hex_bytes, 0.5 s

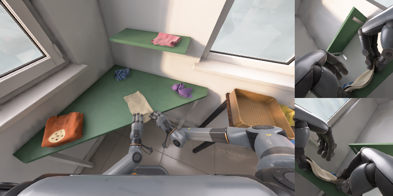R 28 601 331, -60 47 65, -31 -88 36, 0, tips 16 37 124, 24 50 125, 6 50 126, -13 48 121. L -50 592 307, -4 48 88, -6 87 -48, 38, tips 16 -19 123, 26 -74 124, 6 -74 124, -15 -74 121. Base. Head 0 50. Camera 1397, 0 77 64, 100 0 0

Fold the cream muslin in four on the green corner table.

800800800800800800FFF8008008008008008008008008008008008007F68167F881D7FE7FEBDC8007A37FE7FB84680080087480080A875800800800800800800
